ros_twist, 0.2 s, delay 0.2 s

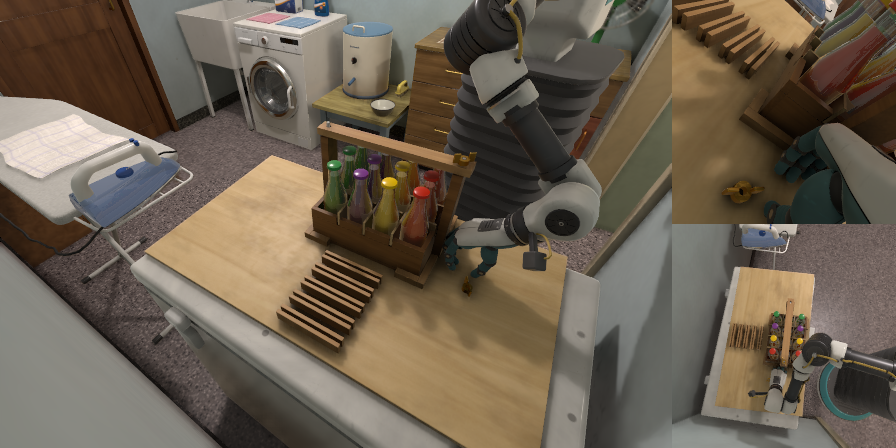R 128 -637 883, -1 1 -100, -98 -18 1, 28, tips 15 25 125, 21 69 126, 3 68 125, -15 80 122, -27 72 109. Base. Camera 231 -1113 1425, -50 51 -70, 73 68 -3

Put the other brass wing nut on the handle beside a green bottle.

twist: {linear: {x: 0.033, y: -0.076, z: 0.025}, angular: {x: -0.04, y: 0.02, z: 0.35}}
gripper: {position: 0.028}
thumb: {thumb_x: 0.000, thumb_y: 0.000, thumb_z: 0.000}
index: {index_x: 0.000, index_y: 0.000, index_z: 0.000}
middle: {middle_x: 0.000, middle_y: 0.000, middle_z: 0.000}
ring: {ring_x: 0.016, ring_y: -0.065, ring_z: 0.003}
little: {little_x: 0.000, little_y: 0.000, little_z: 0.000}
cmd_vel: {linear: {x: 0.000, y: 0.000}, angular: {z: 0.00}}
